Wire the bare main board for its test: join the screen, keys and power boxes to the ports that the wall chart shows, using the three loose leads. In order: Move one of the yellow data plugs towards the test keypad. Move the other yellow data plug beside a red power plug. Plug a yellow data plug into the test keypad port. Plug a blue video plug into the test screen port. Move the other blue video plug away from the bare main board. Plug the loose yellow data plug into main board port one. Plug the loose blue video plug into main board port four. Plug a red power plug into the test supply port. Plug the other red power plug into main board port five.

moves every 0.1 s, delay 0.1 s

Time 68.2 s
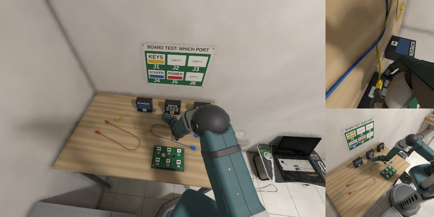C551 R515691386539553575410502544005t517532607i519560609m506545562e531580298 E538551

R502501506
R501500502500500500500
R500500500
hold
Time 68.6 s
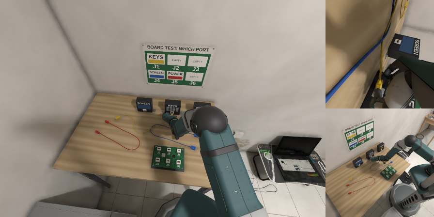C551 R516692389539553575411503545005t517532607i519560609m506545562e532582299 E538551

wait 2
R501500500
R501500502
R501500504
R501499504
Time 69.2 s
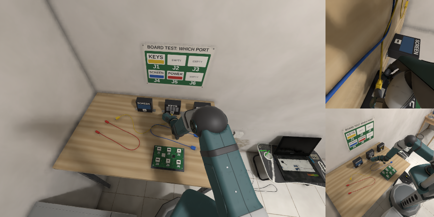C551 R516692389539553575411503545005t517532607i519560609m506545562e532582299 E538551

R501499504
R501500504500500500500
R500500504
R499500503
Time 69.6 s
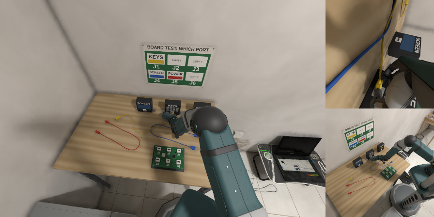C551 R516692391540553575411503545005t517532607i519560609m506545562e532583300 E538551

R499500503t499506497i502490495
R499499503t498507496i502489494
Rt498509495i502488493
R500500504t498510495i501487493
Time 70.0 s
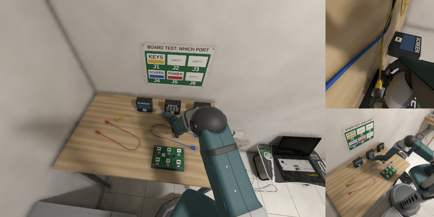C551 R516692391540553575411503545005t517532607i519559608m506545562e532583300 E538551

Rt498511494i501486492
R501500505i502485491
R501500506500501500500
Ri499487493
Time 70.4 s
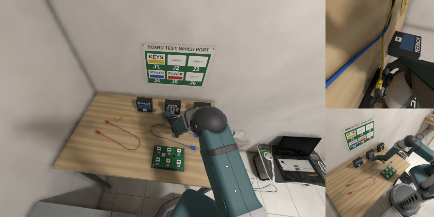C551 R516692392540553575411503545005t516532607i522559608m506545562e532583300 E538551

R500501501500500500500
hold
hold
Rt500511494i501486492
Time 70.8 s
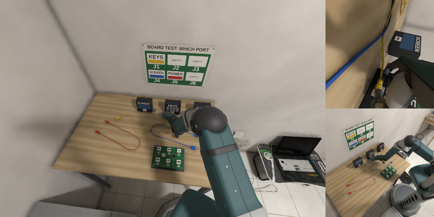C551 R516692392540553575411503545005t515532607i520559608m506545562e532583300 E538551

hold
hold
R500500500i503485491
hold
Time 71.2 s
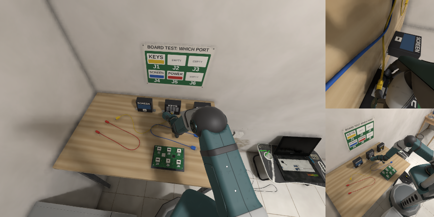C551 R516692392540553575411503545005t514532607i518560609m506545562e532583300 E538551

hold
hold
hold
R500500500
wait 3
Rt500507496i502489494
Rt500502499i501497499
Rt500498500i500501500
Rt500496500i500504500
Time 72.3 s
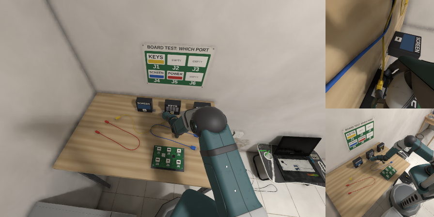C551 R516693391540553575411503545005t514532607i518560609m506545562e532583300 E538551

Rt500493500i499508499m500500501
Rt501493501i499508499m500499506
Rt502498499i499504499
Rt503501499m500500506
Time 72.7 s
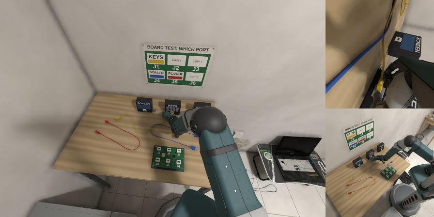C551 R516693391540553575411503545014t514527607i518565608m506545563e532583300 E538551

Ri500499500m500500506
R499499499m500500506
R497499496500499500500
R494499492
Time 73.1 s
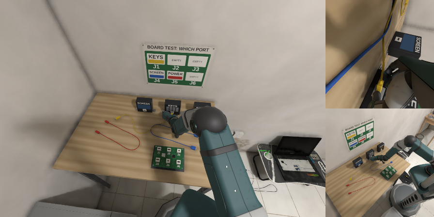C551 R516692391540553575411503545015t517526606i517567608m506544572e532583300 E538551

R493499490500498500500
R494500491
R496501494499499499500
R498500497
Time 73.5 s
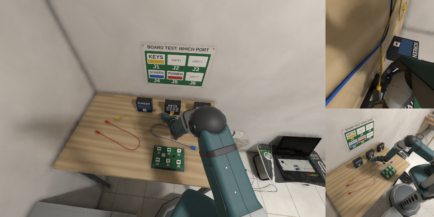C551 R513692388538553576410503543014t517526606i517567608m506544574e531582299 E538551

R499500499500500500500
hold
hold
R501499498
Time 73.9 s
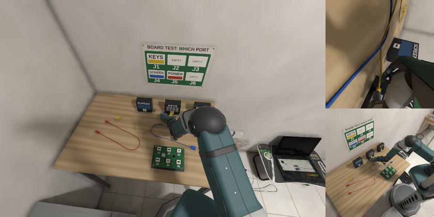C551 R512692387538553576410503543014t517526606i517567608m506544574e530581298 E538551

R502498497t501504500i501495500
hold
Ri501495500
Rt500503500i500495500
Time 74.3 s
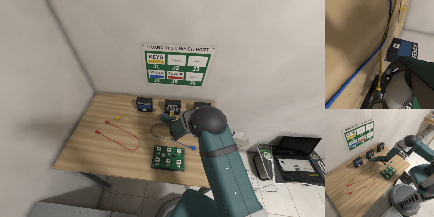C551 R513692386538553576410503543010t518529606i518564608m506544574e530581298 E538551

Ri500495500
Rt500502500i501495500
Rt500503500i501495500
Rt500503500i501495500
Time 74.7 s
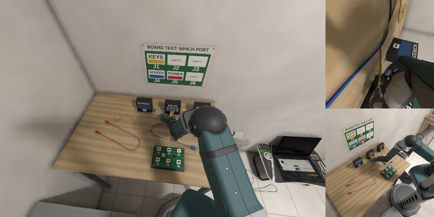C551 R513692386538553576410503543004t518532606i518558608m506544574e530581298 E538551

Rt500504500i500495500
Ri500496500
Rt500503500i500495499
Rt500504500i501495498
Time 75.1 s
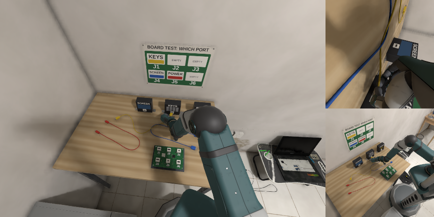C551 R513692386538553576410503543000t518536607i519552608m506544574e530581298 E538551

hold
Rt500500499i500499499
Rt500502498i501497498m500500499
Rm500500497
hold
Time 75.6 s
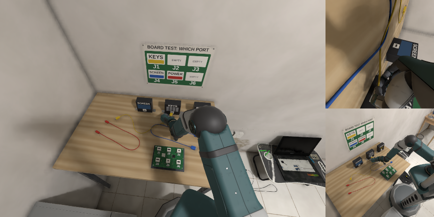C551 R513692386538553576410503543000t518537607i519551608m506544574e530581298 E538551

R501500502t500503499i500497498m500500497
R502500504m500500497
R502500505
R502500505
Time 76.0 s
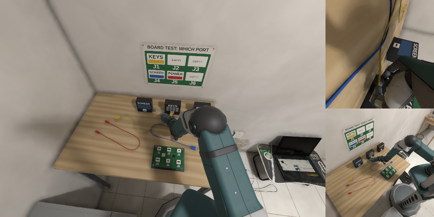C551 R513692387538553576410504543000t518537606i520551608m506544570e531581298 E538551

R503500505501501501500m500500499
R503500503
R504500503500501500500
R505500502
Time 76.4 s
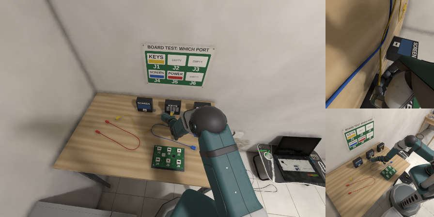C551 R514692387538553576410503544000t518537606i519551607m507544568e531581299 E538551

R506500502
R506500503
R506500504500501500500
R506500504
